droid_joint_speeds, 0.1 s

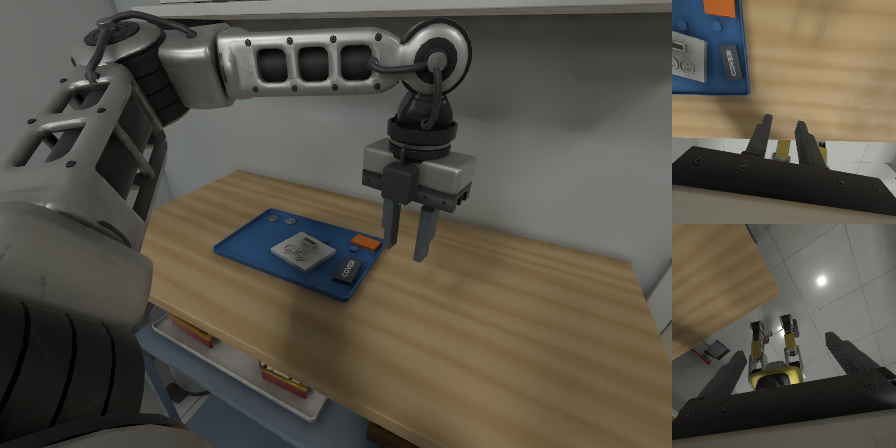R joints 154 35 -111 102 -37 99 -118, 312 -137 1168, 0 0 -100, 0 -100 0, 110. L joints 124 54 -109 110 -68 92 -121, 398 233 1000, 0 0 -100, 9 -100 0, 33. Torso joints 335. Base. Head 45 32. Camera 104 63 1231, 60 60 -52, 71 -71 0

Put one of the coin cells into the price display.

[0.00, 0.00, 0.00, 0.00, 0.00, 0.00, 0.00, 0.00, -0.16, 0.49, -0.13, -0.17, -0.38, 0.02, -0.23, 0.70, 0.000, 0.000, 0.000, 0.00, 0.00, 0.00]
